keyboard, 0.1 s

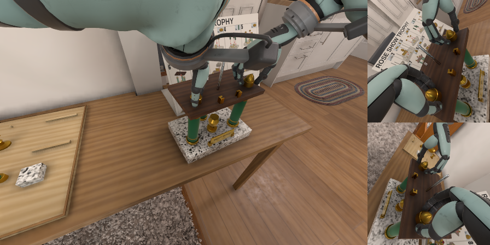R 161 175 302, 0 100 0, -100 0 9, 26, tips 13 20 104, 20 58 105, 5 59 105. L 27 175 235, 0 100 0, -18 0 -98, 25, tips 13 -20 105, 20 -58 105, 6 -58 105. Base. Head 0 21. Camera 369, 0 74 67, 100 0 0

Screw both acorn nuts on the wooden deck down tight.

R> e4 x7 thumb 0 2 0 index 0 -3 0 middle 0 -2 0 L> e3 x5 thumb 0 -1 -1 index 0 -1 0 middle 0 -1 0
